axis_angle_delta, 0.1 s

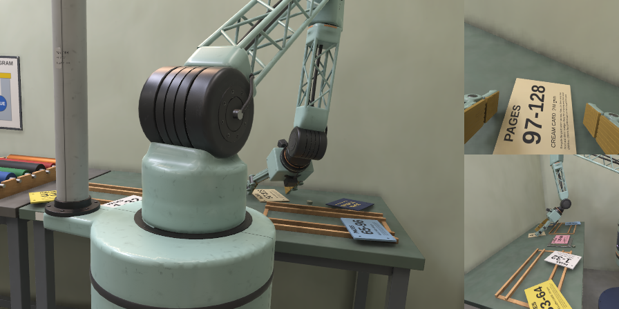R 741 45 28, 66 45 -60, 56 -83 0, 130. Base. Camera -526 -260 369, 93 33 -17, 34 -94 5

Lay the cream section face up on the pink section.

position: 0.0 0.0 -0.4; rotation: -0.65 0.45 -0.62 0.2
base: 0.0 0.0 0.0
